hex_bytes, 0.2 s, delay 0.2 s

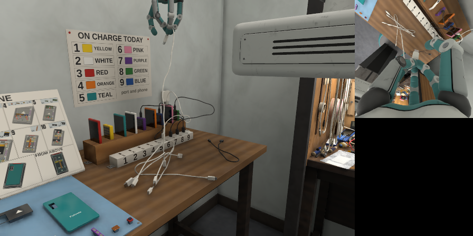R -34 -105 833, 0 100 0, 78 0 62, 0, tips 0 1 140, 48 -16 147, 6 8 146, -5 10 147, -10 -1 147. Base. Camera 354, 0 23 97, 100 1 0

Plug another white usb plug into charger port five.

800800800800800800FC6800800800800800800800800800800800800800800800800800800
